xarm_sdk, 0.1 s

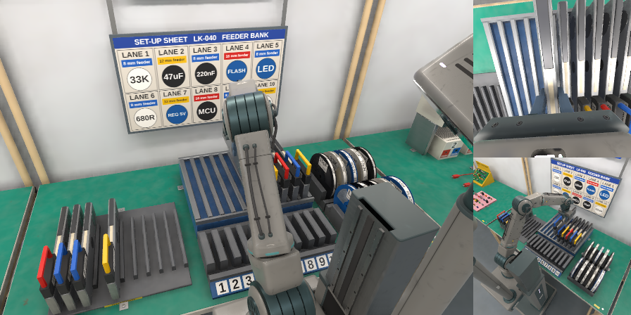R -66 -574 186, 0 -7 -100, -100 6 0, 22. Base. Camera 283 298 827, -30 -76 -58, -94 35 3
arm.set_servo_cartesian([-65.9, -573.7, 186.0, -179.8, -3.9, -93.4])
arm.set_gripper_position(169)
base.move(0.0, 0.0, 0.0)

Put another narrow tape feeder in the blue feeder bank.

arm.set_servo_cartesian([-64.4, -573.9, 160.8, -180.2, -3.6, -93.3])
arm.set_gripper_position(0)
